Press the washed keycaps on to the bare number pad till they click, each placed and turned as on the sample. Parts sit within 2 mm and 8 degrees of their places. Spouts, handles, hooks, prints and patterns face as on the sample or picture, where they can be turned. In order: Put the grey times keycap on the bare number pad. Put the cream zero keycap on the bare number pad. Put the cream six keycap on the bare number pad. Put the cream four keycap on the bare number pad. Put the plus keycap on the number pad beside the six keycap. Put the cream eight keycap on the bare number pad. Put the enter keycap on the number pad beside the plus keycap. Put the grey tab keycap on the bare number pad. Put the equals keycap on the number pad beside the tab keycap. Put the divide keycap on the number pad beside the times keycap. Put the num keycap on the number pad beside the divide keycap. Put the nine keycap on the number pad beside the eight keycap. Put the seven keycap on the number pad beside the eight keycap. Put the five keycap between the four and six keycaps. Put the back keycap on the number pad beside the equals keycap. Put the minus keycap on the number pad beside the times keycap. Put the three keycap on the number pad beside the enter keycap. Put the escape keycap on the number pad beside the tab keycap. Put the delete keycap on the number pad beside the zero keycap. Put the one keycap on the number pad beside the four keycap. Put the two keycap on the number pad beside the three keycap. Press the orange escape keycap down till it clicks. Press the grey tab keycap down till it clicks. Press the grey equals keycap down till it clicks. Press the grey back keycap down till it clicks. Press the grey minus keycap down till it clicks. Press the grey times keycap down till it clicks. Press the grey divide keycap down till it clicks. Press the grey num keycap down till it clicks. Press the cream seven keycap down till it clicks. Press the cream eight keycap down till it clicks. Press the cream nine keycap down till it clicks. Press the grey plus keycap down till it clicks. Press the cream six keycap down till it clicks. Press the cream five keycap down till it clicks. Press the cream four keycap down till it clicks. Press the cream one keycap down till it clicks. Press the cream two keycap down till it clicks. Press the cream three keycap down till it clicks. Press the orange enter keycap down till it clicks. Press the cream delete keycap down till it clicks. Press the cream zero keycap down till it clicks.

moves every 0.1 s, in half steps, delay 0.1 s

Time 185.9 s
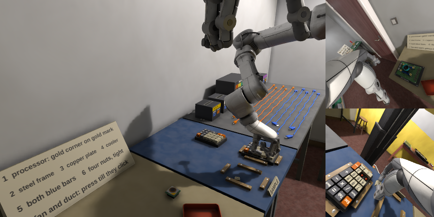C521 R592621435500600500585500448003t517536622i519563624m507547573r489544565e598526514 L531503322500600500595500532104t509510633i525388635m506387635r489387631e612468265

R520506528500524500500
R511504514498514500500
hold
R502498500500500500500
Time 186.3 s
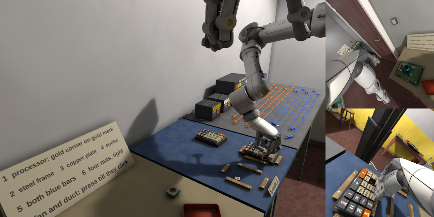C521 R597623442500600500575500434004t517536622i519564624m507548572r489544565e605521520 L531503322500600500595500532104t509510633i525388635m506387635r489387631e612468265

hold
hold
R504502497
R505506495502502500500t500503499i500498499
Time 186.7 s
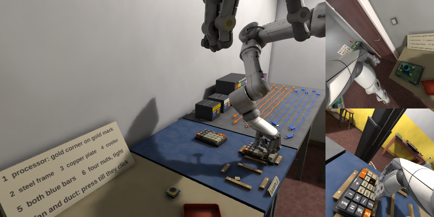C521 R597623442500600500575500434004t517536622i519564624m507548572r489544565e605521520 L530503322500600500595500532104t509510633i525388635m506387635r489387631e612468265

R505506497t500501500i500499500
R504504497t500499500i500501500
R502502500
Rt500499500
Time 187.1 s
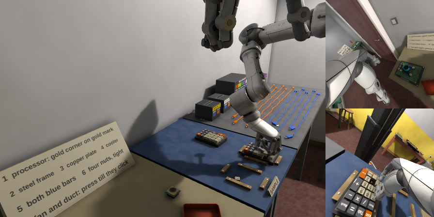C521 R597624441500600500574500433005t517535622i518565624m507548572r489544565e605522519 L530503322500600500595500532104t509510633i525388635m506387635r489387631e612468265

Rt500499500i500501500
Rt500497500i500503500
Rt499496500i499504500
Rt499498500i499504500m500500503r500499502
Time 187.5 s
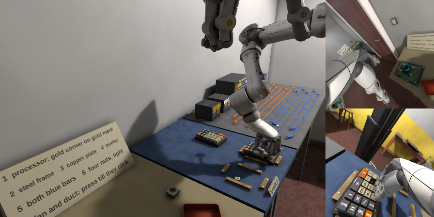C521 R597624441500600500574500433007t517534622i519566624m507548572r489544565e605522519 L530503322500600500595500532104t509510633i525388635m506387635r489387631e612468265

R502498498m500499505r500499504
R502488498m500499506r500499504
R502478498m500499503r500500503
R494478493t500499500i500501500m500500502r500500502
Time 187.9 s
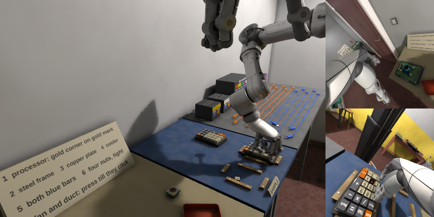C521 R597624441500600500574500433011t516531622i518570624m507547577r489543569e605522519 L530503322500600500595500532104t509510633i525388635m506387635r489387631e612468265

R485486485498498500500m500501502
R468492472r500500501
R448492458500496500500
R431494445i500500499
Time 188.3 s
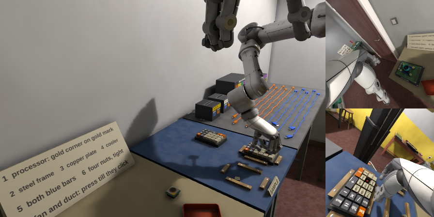C521 R593621438500600500575500434013t516531622i518571624m507547579r489543571e602522518 L531503322500600500595500532104t509510633i525388635m506387635r489387631e612468265

R421496437500496500500
R419498435500496500500e438540439
R421498435500496502500
R426498440500496502500
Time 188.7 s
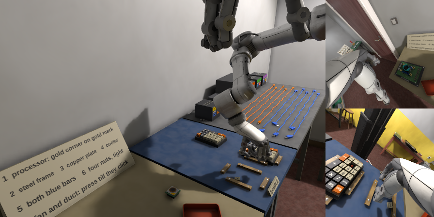C521 R577620426501600500577499436013t516530622i518571623m507547580r489543571e592530508 L530503322500600500595500532104t509510633i525388635m506387635r489387631e612468265

R436500446500496502500
R453500461
R470500474500498502500
R485500487
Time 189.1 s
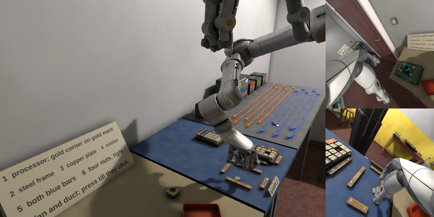C521 R564620415500600500578500438013t516530622i518571623m507547580r489543571e583536497 L530503322500600500595500532104t509510633i525388635m506387635r489387631e612468265

R497498495
R502498500500500500500
hold
hold
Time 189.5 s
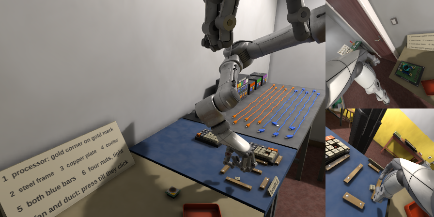C521 R561621414500600500579500439013t516530622i518571623m507547580r489543571e581536495 L531503322500600500595500532104t509510633i525388635m506387635r489387631e612468265

R504520499
R504540501500502502500
R504546501
R502538500
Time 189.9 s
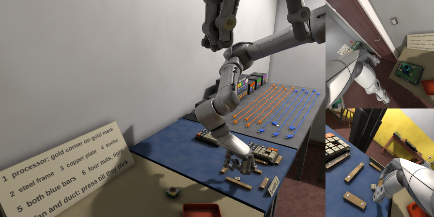C521 R562625414500600500579500438013t516530622i518571623m507547580r489543571e582539494 L530503322500600500595500532104t509510633i525388635m506387635r489387631e612468265

R502528500
R504516497
R502506500
hold
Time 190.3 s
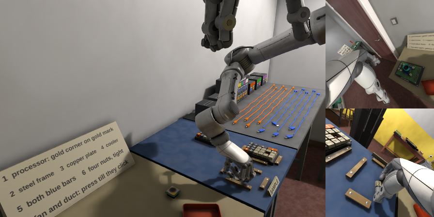C521 R562631414500600500578500438013t516530622i518571623m507547580r489543571e583543492 L530503322500600500595500532104t509510633i525388635m506387635r489387631e612468265

hold
Rt500502500i500499500
Rt501506500i500495500
hold
Rt501506500i501495500
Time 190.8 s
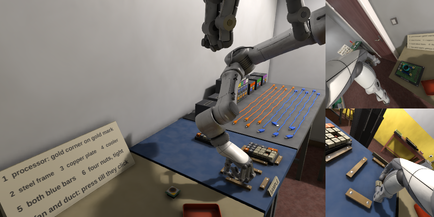C521 R562632414500600500578500438010t517532623i518570624m507547580r489543571e583543492 L530503322500600500595500532104t509510633i525388635m506387635r489387631e612468265

Rt501505500i501495500
Rt500501500i500499500
Rt500503498i500497498m500500499r500500499
Rm500500496r500500497
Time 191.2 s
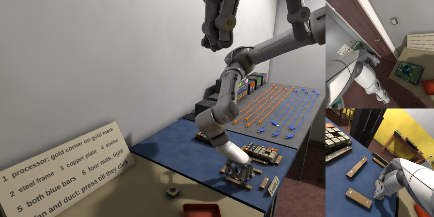C521 R561632414499600500578500438004t517537623i519566624m507547580r489543571e583543492 L530503322500600500595500532104t509510633i525388635m506387635r489387631e612468265

R504496499t501505499i501496499
R504488497m500500497r500500497
R504478499m500500497r500501497
R509464504i500496498m500500497
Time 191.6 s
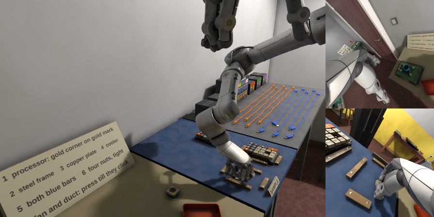C521 R562631414500600500578500438003t518538622i519566624m507547576r489543568e583542493 L530503322500600500595500532104t509510633i525388635m506387635r489387631e612468265

R519456512
R536458525500502500500
R551466538e524462546
R565476550500504498500e531460551
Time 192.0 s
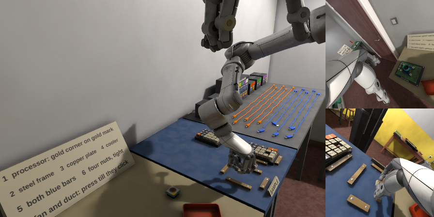C521 R565623417499600500578501438003t518538623i518566624m507547573r489544566e584537498 L530503322500600500595500532104t509510633i525388635m506387635r489387631e612468265

R573484556
R575492558
R575498558500502500500
R575502558
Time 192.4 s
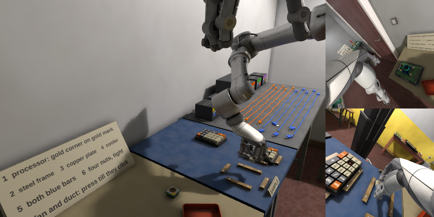C521 R579620428500600500577500436003t518538623i518566624m507547573r489544566e593528510 L531503322500600500595500532104t509510633i525388635m506387635r489387631e612468265

R575506556500502500500
R568508551500502500500
R560508545500504498500
R543506532
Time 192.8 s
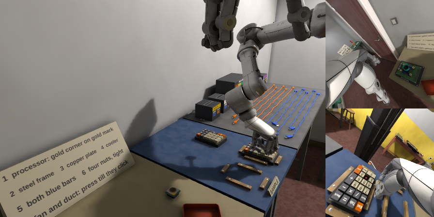C521 R594621440499600500576501435003t518538623i518566624m507547573r489544566e603521519 L531503322500600500595500532104t509510633i525388635m506387635r489387631e612468265

R531506520
R514504509
R507500503
hold
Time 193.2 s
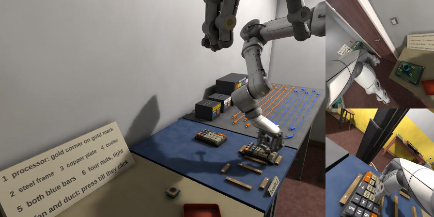C521 R600623445500600499575500434003t518538623i518566624m507547573r489544566e607518521 L530503322500600500595500532104t509510633i525388635m506387635r489387631e612468265

hold
R500500500502510502500
R500502500502520502500
R500504500500524500500
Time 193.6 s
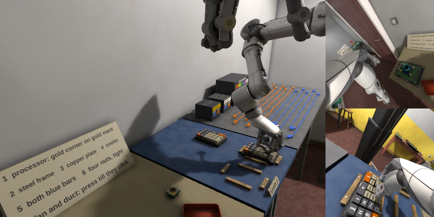C521 R600623445500600501572501431003t518538623i518566624m507547573r489544566e607517522 L530503322500600500595500532104t509510633i525388635m506387635r489387631e612468265

R500504500500522500500t500502499r500500499
R500504500500514502500t500501500i500499500
R502504500500506502500t500499500i500501500r500500501
Rr500500501
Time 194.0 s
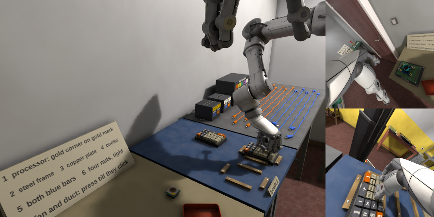C521 R599624445499600501563501422003t517538623i518567624m507547573r489544565e609517523 L530503322500600500595500532104t509510633i525388635m506387635r489387631e612468265

Rt500499500i500501500
Rt500499500i500501500
Rt500497500i500503500
Rt499497500i499503500
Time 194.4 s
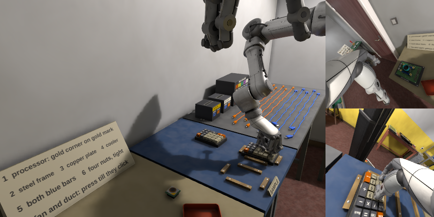C521 R600624446499600501562501422006t517536623i518568624m507547573r489544566e610517523 L530503322500600500595500532104t509510633i525388635m506387635r489387631e612468265

Rt499496500m500500503r500499502
Ri500499500m500500505r500499504
R502488498t500498499m500500505r500499504
R498478500498500498500m500500504r500500503
